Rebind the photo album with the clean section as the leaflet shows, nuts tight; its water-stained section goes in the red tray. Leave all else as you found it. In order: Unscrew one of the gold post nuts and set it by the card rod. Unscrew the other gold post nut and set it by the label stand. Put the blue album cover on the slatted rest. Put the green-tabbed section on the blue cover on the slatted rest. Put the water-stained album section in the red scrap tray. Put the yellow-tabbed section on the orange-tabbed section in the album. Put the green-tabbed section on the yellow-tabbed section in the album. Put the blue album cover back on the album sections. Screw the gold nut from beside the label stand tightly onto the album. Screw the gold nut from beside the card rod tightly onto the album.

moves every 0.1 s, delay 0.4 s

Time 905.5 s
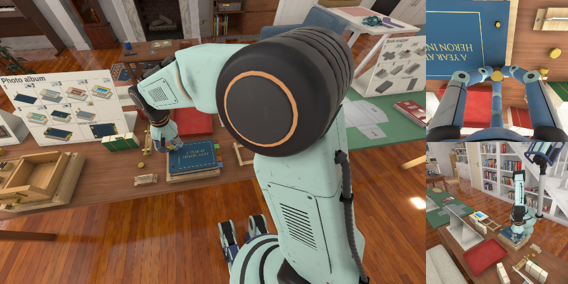C555 R457621330500600500403500523019t500483647i515508646m484509646e517521280 E490555

R499499500500443500500
R499499500499442500500
R500500500499442500500
R500500500500442500500
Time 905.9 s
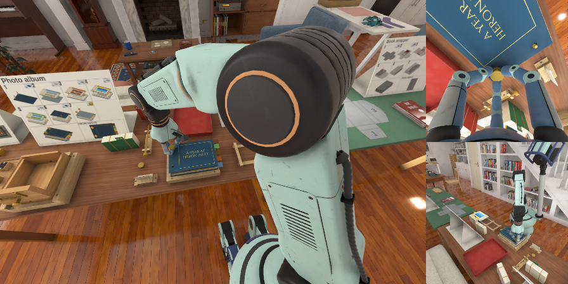C555 R457621330500600500420500440019t500483647i515508646m484509646e518521280 E490555

R500500499500442501500
R500500499499447501500
R500499500500466500500
R500498500
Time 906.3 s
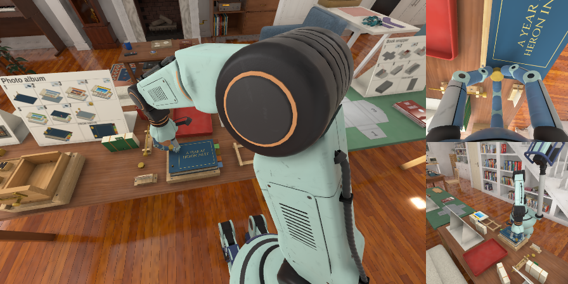C555 R457621330500600500494500400019t500483647i516508646m484509646e517521280 E490555

R500496500t500510495i489495494m511494494
R500496500t500508497i491496496m509495496
R500497500
hold
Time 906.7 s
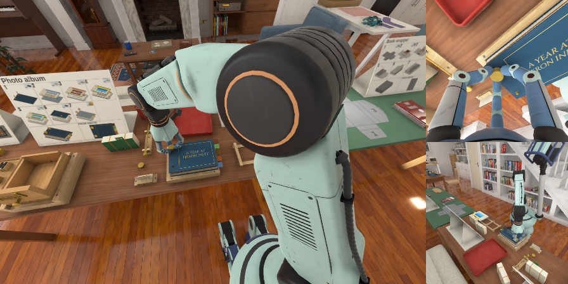C555 R457620330500600500553500415019t500483647i516507646m485509646e517521280 E490555

hold
hold
R500493500
R499487499500501500500
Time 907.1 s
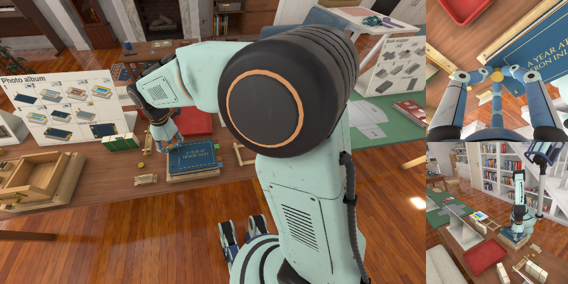C555 R457619330500600500553500415019t500483647i516509646m484510646e518520280 E490555

R493486496500510500500
R485490492500520500500
R480495490500527500500
R478499488500531500500t500509496i489494495m511493495
R478501488500532500500t500510495i488493494m512492493
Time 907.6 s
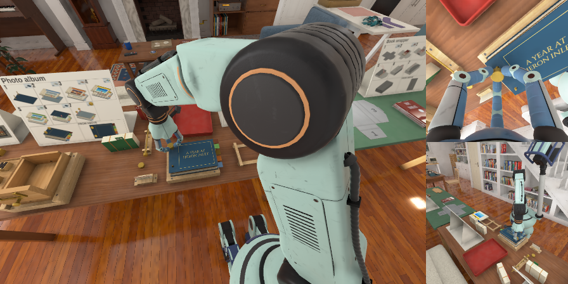C555 R457616330500600500553500415019t500483647i516509646m484510646e519519279 E490555

R478503488500532500500t500511495i486493493m514492493
R479509489500530500500
R482516489500526500500
R487524493500518500500i487492493
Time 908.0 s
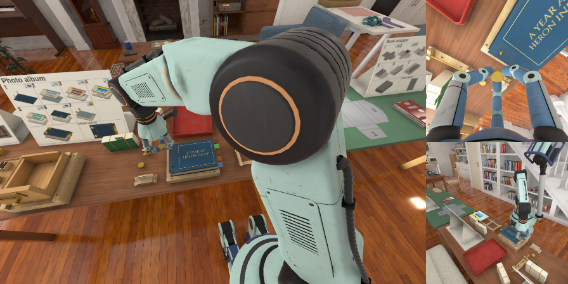C555 R449614326500600500518500402019t500483647i515509646m484510646e515520278 E490555

R493531496500510501500
R498533499500504501500t500509496i489493494m512493494
R500531500t500510495i487493493m513492493
R500524500m514492492
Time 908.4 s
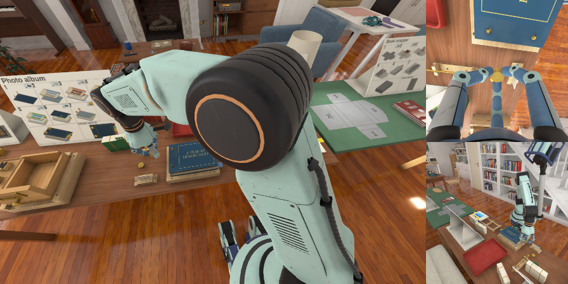C555 R440618321500600500474500403019t500484647i515509646m484509646e509524278 E490555

R500517500t500509496i489494495m512493494
R501512500t500507497i490494496m511494495
R500509500i491495496m510495495
R500504500
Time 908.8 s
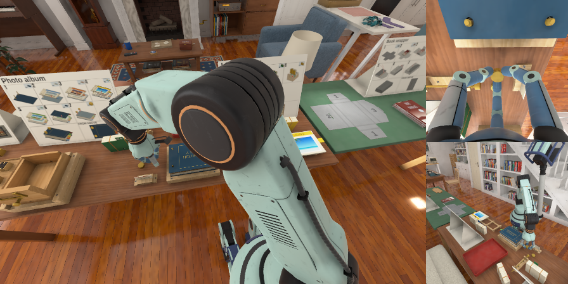C555 R438631320500600500465500406019t500484647i515509646m484509646e504528280 E490555

R500501500i490495495
hold
hold
Rt500504499i495497498m505497498
